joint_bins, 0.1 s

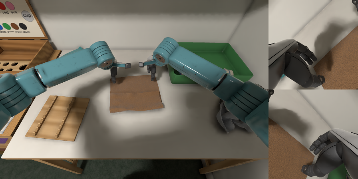R joints 71 17 -64 75 35 -73 47, 634 -86 53, -6 -1 -100, 99 9 -6, 43, tips 15 18 124, 21 76 126, 4 76 126. L joints 76 22 -76 81 38 -76 65, 618 100 51, -6 -1 -100, -99 -8 7, 43, tips 15 -18 124, 21 -76 126, 4 -76 126. Torso joints 252. Base. Head 0 52. Camera 166 0 520, 62 0 -78, 0 -100 0

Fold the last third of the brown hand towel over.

127 128 128 128 125 131 129 114 128 128 128 128 128 128 128 128 128 128 127 127 127 124 129 129 115 128 128 128 128 128 128 128 128 128 128 128 128 128 128 128
